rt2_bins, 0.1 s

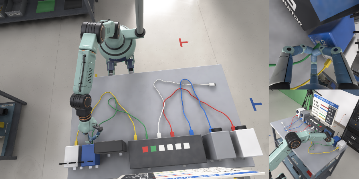R 732 -119 42, 61 -3 -79, 35 -89 30, 1, tips 0 -12 133, 3 1 129, -10 5 134. Base. Camera 846 165 948, -39 -3 -92, 8 99 -7

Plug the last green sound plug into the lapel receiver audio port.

0 125 128 128 128 128 128 255 128 128 128 128 128 128 128 128 128 128 128 128
